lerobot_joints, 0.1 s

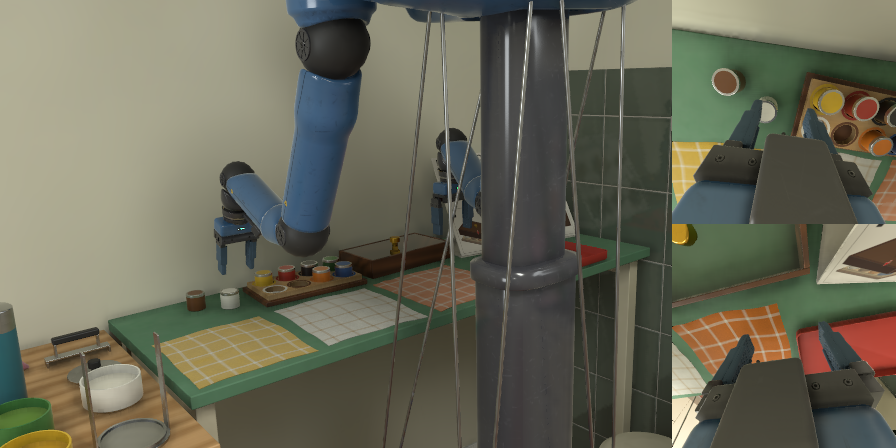R joints 23 14 102 0 -115 -23, 472 -384 110, 1 0 -100, 0 -100 0, 94. L joints -3 19 90 0 -94 1, 603 186 94, 25 -1 -97, -4 -100 0, 60. Torso joints 770. Base. Camera -848 817 537, 82 -52 -22, -54 -84 -6
{"right_j1.pos": 23.2, "right_j2.pos": 13.7, "right_j3.pos": 101.8, "right_j4.pos": 0.0, "right_j5.pos": -115.0, "right_j6.pos": -23.2, "right_grip.pos": 100, "left_j1.pos": -3.4, "left_j2.pos": 19.1, "left_j3.pos": 89.5, "left_j4.pos": -0.4, "left_j5.pos": -93.8, "left_j6.pos": 1.0, "left_grip.pos": 64, "t1.pos": 770.2, "forward.pos": 0.0, "left.pos": 0.0, "turn_left.pos": 0.0}

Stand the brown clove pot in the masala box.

{"right_j1.pos": 23.2, "right_j2.pos": 13.7, "right_j3.pos": 101.8, "right_j4.pos": -0.1, "right_j5.pos": -115.0, "right_j6.pos": -23.2, "right_grip.pos": 100, "left_j1.pos": 1.5, "left_j2.pos": 20.7, "left_j3.pos": 87.2, "left_j4.pos": 0.7, "left_j5.pos": -93.0, "left_j6.pos": -3.6, "left_grip.pos": 64, "t1.pos": 770.2, "forward.pos": -0.2, "left.pos": 0.2, "turn_left.pos": 0.0}
